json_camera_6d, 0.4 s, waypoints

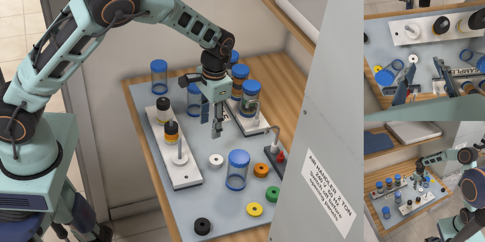R 81 10 1246, -1 73 68, -44 -62 65, 58. Base. Camera 989, 1 -73 -68
{"arm": {"position": [0.081, 0.010, 1.246], "rotation": [-0.897, 0.293, -0.331, -0.441, -0.617, 0.652], "gripper": 0.058}, "base": [0.000, 0.000, 0.000]}

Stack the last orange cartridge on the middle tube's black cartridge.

{"arm": {"position": [0.216, 0.088, 1.227], "rotation": [-0.865, 0.339, -0.370, -0.502, -0.593, 0.630], "gripper": 0.058}, "base": [0.000, 0.000, 0.000]}
